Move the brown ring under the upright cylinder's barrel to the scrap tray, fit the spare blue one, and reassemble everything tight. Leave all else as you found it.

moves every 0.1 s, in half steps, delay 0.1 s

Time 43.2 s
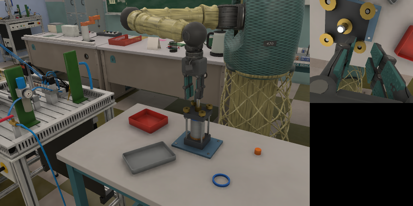C525 R531601482500600500428500570030e468541583

R502502501502604501500e501502496
R502500501502604501500
R500498500500602500500
R500498500499602502500e501500503
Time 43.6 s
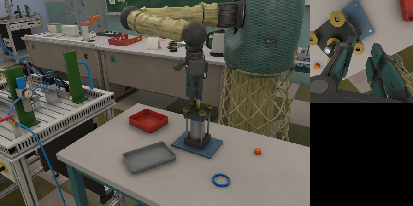C525 R531601482500600500508500600030e468540583

R502498501501602503500
R503498499500602500500e500500500
R501496498500604500500
R502500501500602500500e499500502
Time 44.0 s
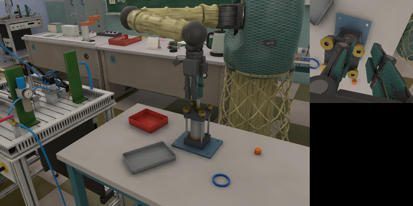C525 R531601482500600500568500573030e468540583

R502500501500602500500
R502500501500602500500e500502500
R502500501502602501500
R502500501502602501500e500498500
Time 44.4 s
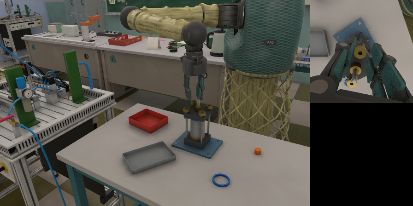C525 R531601482500600500600500505030e468539583

R501500498500604500500
R501498498500604500500e499500502
R502496497500602500500
R503502495500604500500e502502494
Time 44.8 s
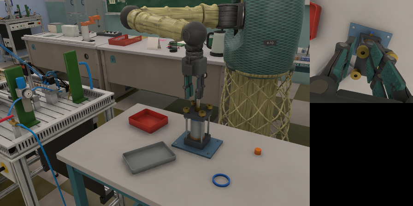C525 R531601482500600500567500426030e469539583

R504504491500602500500
R503510492502596501500e502506489
R501518496502574501500
R501524498499548502500
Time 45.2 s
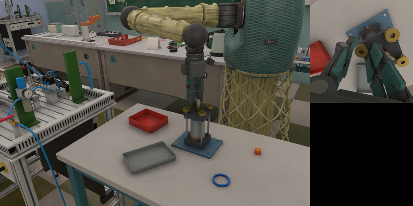C525 R531603480500600501511501401030e469539581

R500518500499522502500
R502508501500506500480
hold
hold
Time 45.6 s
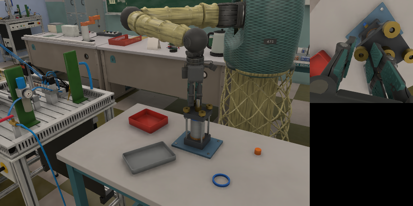C525 R531606480500600501495501400024e469540581

hold
hold
hold
R500500500498472499500
R500500500498442499500
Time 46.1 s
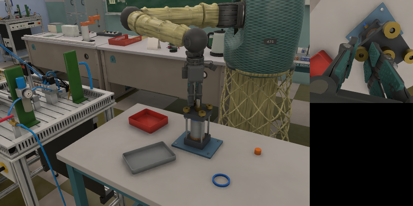C525 R531606480500600501498501400022e469540581

R500500500498420499500e499504504
R501500498498406499500
R501500498498400499500e500506500
R501500498498398499500
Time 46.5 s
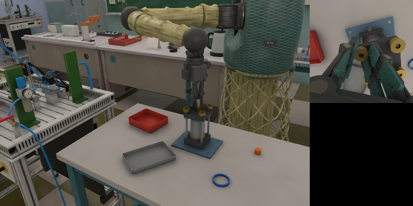C525 R531606480500600501557501418022e469540581

R501500498498398499500e500506500
R501500498499398497500
R501500498499392497500
R501500498499396497500e500504500
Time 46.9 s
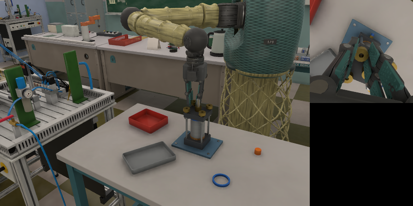C525 R531606480499600500596501471022e469541581

R503500499499398497500
R503500499499398497500e501504503
R503500499501400498500
R503500499501400498500e499504502
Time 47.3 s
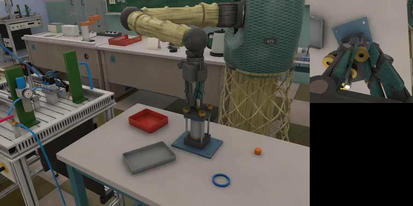C525 R531606480499600500589501546022e469541581

R503500499501398498500
R504500501501398498500e499502502
R506500499500392500500
R503500499500396500500e499504497
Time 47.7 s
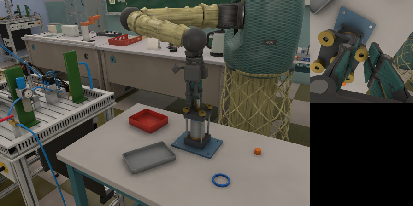C525 R531606480500600500523500597022e469541581

R503500499500398500500
R504500501500398500500e499500502
R504500501500398500500
R502500501501398498500e500508500
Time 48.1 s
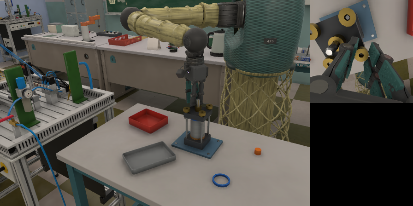C525 R531606480499600500457500590022e469541581

R502500501501398498500
R502500501501400498500
R504500501499390502500e500500500
R504500501501388503500
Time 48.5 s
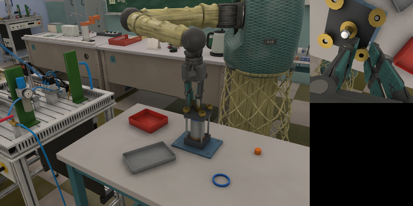C525 R531606480501600499408502540022e469541582

R502498501502412501500e502506494
R502496501500436500500
R502494501500458500500
R502494501500476500500
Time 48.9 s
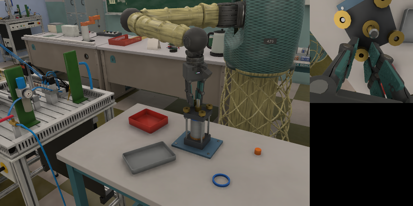C525 R531606480500600500405500470022e469542581

R503494499500488500500
hold
hold
R502480501500504500500
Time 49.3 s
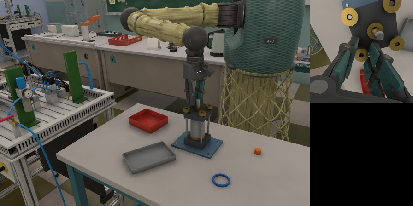C525 R531605480500600500407500462022e469541581

R501464506500508500500
R500466522500526500500
R499480538502550501500
R500506550500574500500e488506544
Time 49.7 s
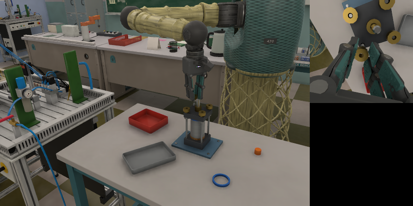C525 R531600482500600500404500471022e468539583

R500526558500590500500e487520549
R499540559500598500500
R498546554502600501500
R501552549503600499500
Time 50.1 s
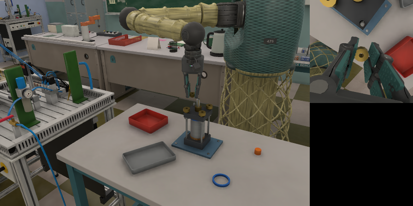C525 R531606495500600500410500543022e465542596

R501556542500598500500e493520536
R499560538500598500500e495526530
R500564533500600500500e496522524
R501564527500600500500e498514518
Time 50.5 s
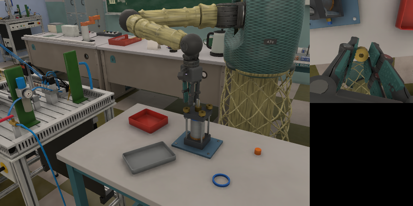C525 R531619504500600500463500593022e464547603

R503566521500598500500e501520510
R502568516500598500500
R500572512500588500500
R500570507500572500500
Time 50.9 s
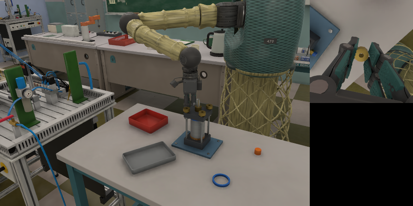C525 R531632508500600500526500596022e464550604

R501552503500542500500
R502534501
R502520501
R503514499499500502511
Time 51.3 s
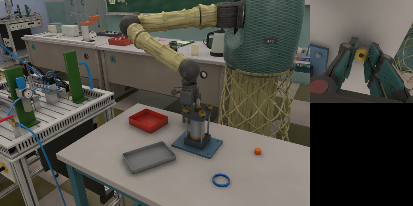C525 R531645509500600500557500582022e464552602

hold
hold
R500498500
hold
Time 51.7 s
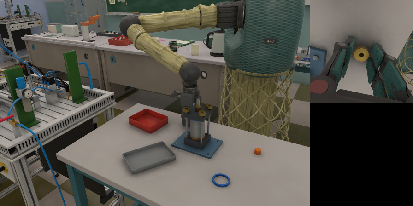C525 R531646509500600500558500582033e464553602

hold
hold
R502482501500500500497e500504507
R502462501500504500500
R501442498500514500500
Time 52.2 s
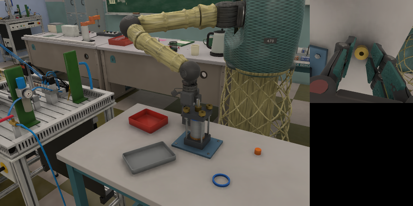C525 R531643509500600500558500582030e464553602

R501426496500530500500
R498414492502562501500
R497406486502592501500
R498406477500606500500e500484493
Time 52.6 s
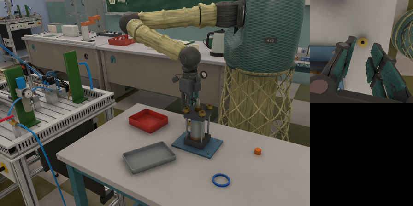C525 R530627508500600500582500557030e464549605

R496410469500608500500e503484485
R493416460502608501500e502480475
R491420451502606501500e505478463
R491428441500606500500e508482455
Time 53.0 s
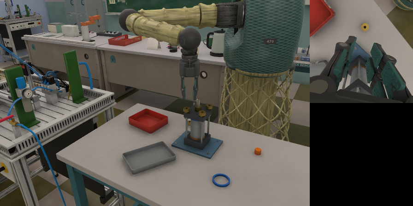C525 R529605499500600500595500470030e464543599

R489438433500606500500e511480447
R487448425500608500500e514480438
R484454418500608500500e517482434
R485468416500606500500e517482437
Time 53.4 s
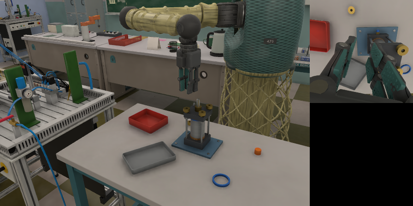C525 R526593483500600500544500410030e467539587

R484484418499602502500e519486438
R487514432501588503500e516498451
R491540451499568502500e511510464
R496554473499542502500e506516480
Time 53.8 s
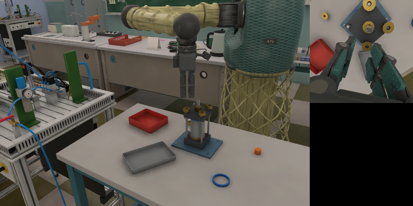C525 R523594469500600501485501401030e470538577

R500552493499516502500e499518497
R502544501
R502532501497500501500
R502522501
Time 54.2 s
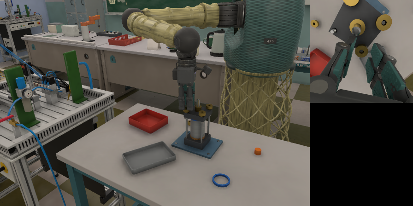C525 R522604467500600501472500404030e471541574

R502514501500500500480
hold
hold
R502500501
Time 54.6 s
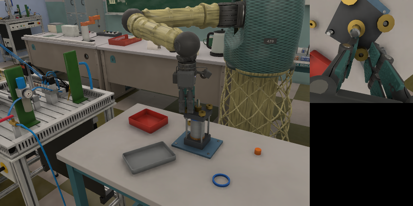C525 R522607467500600500472500404023e471542574

hold
hold
R502500501500472500500
R502500501500440500500
R500500500500418500500e499506502
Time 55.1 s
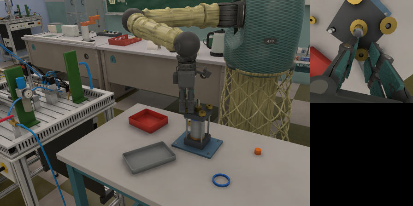C525 R522607467500600500487500401022e471542574

R500500500500406500500
R500500500500402500500e500502500
R500500500500400500500
R500500500501400498500e499506502
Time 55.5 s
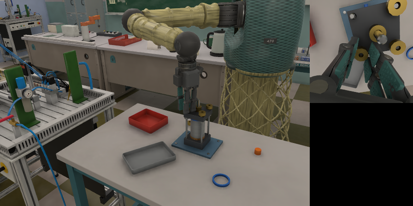C525 R522607467500600500554500416022e471542574

R500500500501400498500
R502500501500398500500
R503500502498386499500e500504500
R503500502498388499500
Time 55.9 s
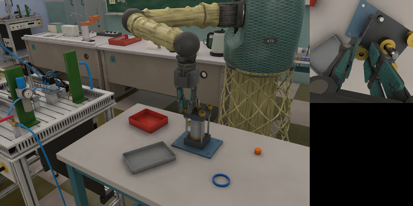C525 R522607467500600500596501473022e471542574

R502500501501398498500e500502500
R502500501501400498500
R502502501501400498500e500502500
R502502501501400498500
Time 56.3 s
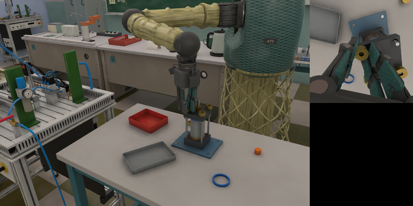C525 R522607467499600500588501548022e471542574

R502502501501400498500e499506502
R502502501501400498500
R502502501501394498500e500502500
R502502501501386498500
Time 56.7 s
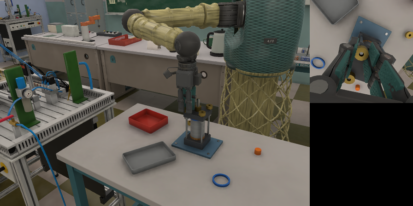C525 R522607467499600500526501597022e471542575

R500502500501392498500e500504500
R500502500501398498500
R500502500501400498500e500502500
R501502498501400498500e500504500
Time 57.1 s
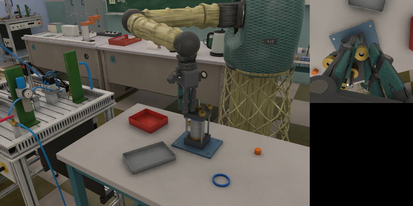C525 R522607467500600499458500591022e471542575

R501502498503400499500
R501502498503400499500e499504497
R503502499500392500500
R502502501498388499500e501500498
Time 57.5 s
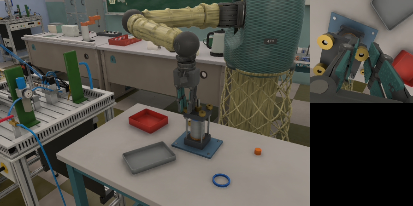C525 R522607467500600501409500542022e471543574

R502502501500404500500
R502502501500422500500e500508500
R503502499498450499500
hold
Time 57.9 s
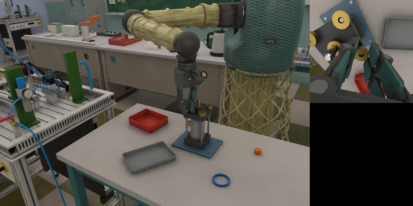C525 R522607467500600500403500476022e471543574

R502502501500496500500
hold
hold
hold
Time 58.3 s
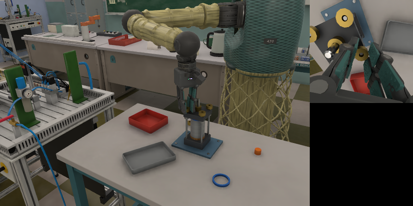C525 R522607467499600500404500471022e471543574

hold
hold
hold
hold
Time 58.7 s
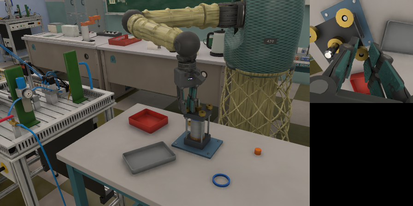C525 R522607467499600500404499471022e471543574

hold
hold
hold
R502502501501502498510
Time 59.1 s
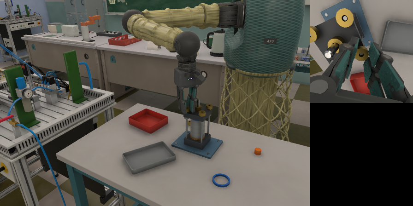C525 R522607467499600500404499471022e471543574

R502502501501502498508
hold
R503500499500500500500
R503492499500502500500
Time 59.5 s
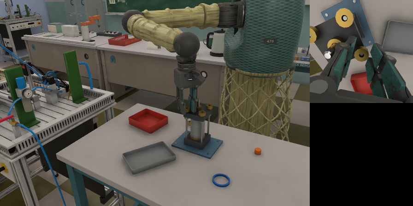C525 R522607467500600501404500472030e471543574

R502478501500508500500
R500472500500526500500
R496478499500548500500
R492486497500570500500e499500502
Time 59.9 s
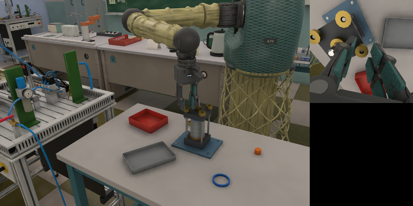C525 R522603467500600500400500491030e471541575

R492494497499590502500e500506500
R496500499499602502500e500502500
R499500502500602500500
R500496500500600500500
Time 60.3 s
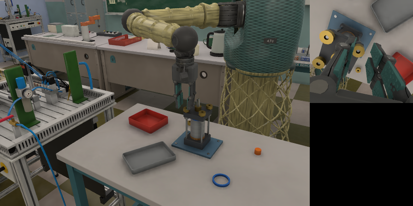C525 R520602467500600500419500559030e471541575

R502500501500600500500e501502498
R503498499500602500500
R502500501502602501500e500500500
R500498500502602501500
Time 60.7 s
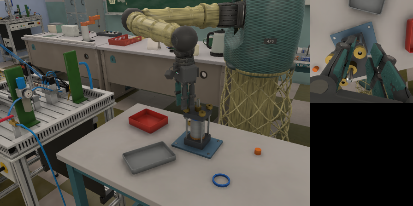C525 R520602467500600500483500599030e471541575

R503500499500600500500e500500500
R503498499499600502500
R502500501502600501500e499504502
R500498500500602500500
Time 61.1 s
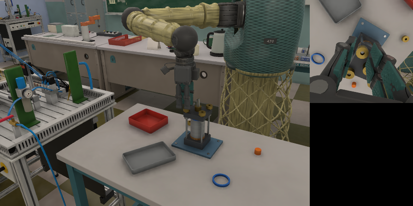C525 R521602467500600500546500589030e471540575

R501500498500602500500
R503498499500602500500e500498500
R502498501502600501500
R502500501502600501500e499504502
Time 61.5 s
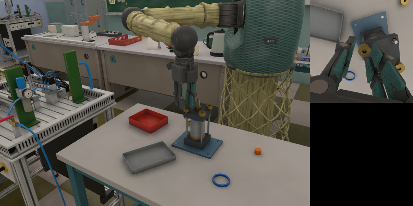C525 R521602467500600500595500531030e471540575

R502498501500602500500
R502500501500602500500e500502500
R500498500499602502500
R501500498502600501500e500496500
